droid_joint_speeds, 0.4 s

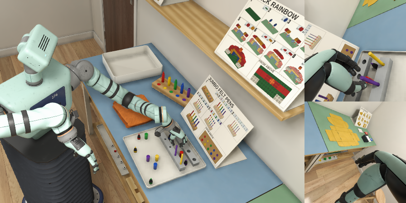R joints 139 71 -104 115 -110 81 -131, 478 -145 1187, 0 0 -100, 100 0 0, 81, tips 13 -10 103, 18 89 104, 3 90 105. L joints 38 35 -8 94 50 -109 77, 584 339 898, 0 0 -100, -90 -44 0, 23, tips 12 -22 104, 18 -57 105, 3 -57 105. Torso joints 246. Base. Camera 1005 -553 2064, -41 62 -67, 81 58 5

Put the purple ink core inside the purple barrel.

[0.00, 0.00, 0.00, 0.00, 0.00, 0.00, 0.00, 0.00, 0.000, 0.000, 0.000, 0.000, 0.000, 0.000, 0.000, 0.000, 0.000, -0.03, 0.00, -0.02, -0.03, -0.05, 0.08, -0.02, 0.73, 0.000, -0.003, 0.001, 0.001, 0.006, 0.000, 0.000, 0.004, 0.000, 0.000, 0.000, 0.000, 0.000]
